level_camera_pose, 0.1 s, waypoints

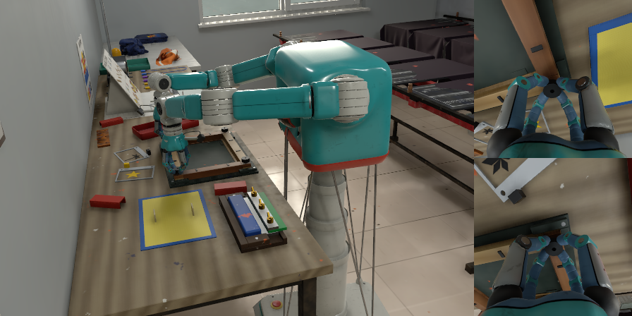R -313 621 1616, 0 100 0, 71 0 71, 21, tips 0 -15 122, 17 0 122, 0 19 123, -17 0 123. L -234 623 1316, -1 100 -1, 65 0 -76, 21, tips 0 16 122, 18 0 122, 0 -18 122, -16 0 123. Base. Camera 672, -3 41 91, 100 6 0
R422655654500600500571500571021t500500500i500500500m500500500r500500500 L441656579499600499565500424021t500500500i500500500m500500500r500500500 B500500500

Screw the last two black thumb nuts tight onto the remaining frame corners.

R422656654500600500569500573007t500499500i501500500m500501500r499500500 L442657579500600499567500426007t500501500i501500500m500499500 B500500499
